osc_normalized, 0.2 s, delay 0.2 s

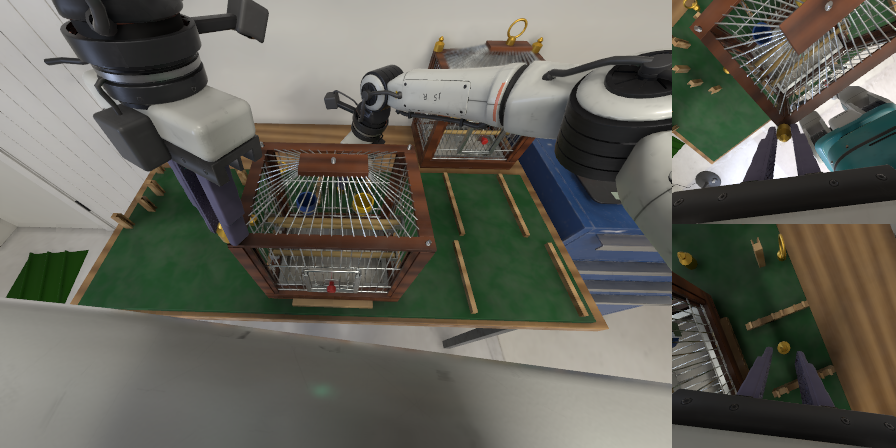R 588 36 876, 10 22 -97, 91 -42 0, 38. L 283 163 1093, -11 5 -99, -41 -91 0, 24. Base. Head 7 57. Camera 139 8 1350, 54 7 -84, 12 -99 0

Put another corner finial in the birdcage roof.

[0.008, 0.028, -0.099, 0.002, -0.011, 0.000, 0.40, 0.000, 0.000, 0.000, 0.000, 0.000, 0.000, 0.78, 0.000, 0.000, 0.000, 0.000, 0.000]
